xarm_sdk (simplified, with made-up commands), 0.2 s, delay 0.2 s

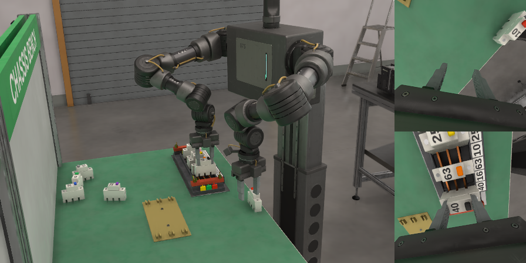R 292 -109 109, 0 0 -100, -95 30 0, 44. L 350 260 142, 0 0 -100, -100 -7 0, 54. Base. Camera 1189 1378 895, -47 -81 -35, -86 52 -4
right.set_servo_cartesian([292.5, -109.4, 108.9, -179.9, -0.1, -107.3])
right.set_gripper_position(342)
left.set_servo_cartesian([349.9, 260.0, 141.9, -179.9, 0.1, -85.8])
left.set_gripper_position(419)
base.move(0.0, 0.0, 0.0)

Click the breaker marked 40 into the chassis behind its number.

right.set_servo_cartesian([293.7, -109.8, 93.1, -179.9, -0.1, -107.2])
right.set_gripper_position(257)
left.set_servo_cartesian([350.2, 259.4, 141.9, -180.0, 0.0, -85.8])
